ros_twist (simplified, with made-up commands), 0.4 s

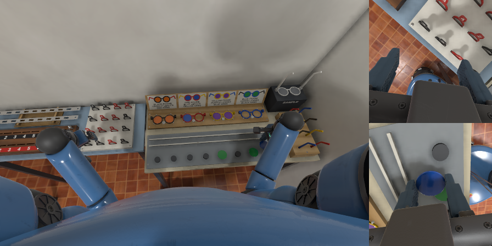R 356 -405 54, 0 -1 -100, -100 -1 0, 45. L 369 399 155, 32 20 -93, 53 -85 0, 94. Base. Camera 94 -4 801, 47 -3 -88, -6 -100 0

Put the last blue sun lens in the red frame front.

right_twist: {linear: {x: 0.123, y: 0.185, z: 0.000}, angular: {x: 0.01, y: 0.00, z: 0.00}}
right_gripper: {position: 0.040}
left_twist: {linear: {x: 0.000, y: 0.000, z: 0.000}, angular: {x: 0.00, y: 0.00, z: 0.00}}
left_gripper: {position: 0.094}
cmd_vel: {linear: {x: 0.000, y: 0.000}, angular: {z: 0.000}}
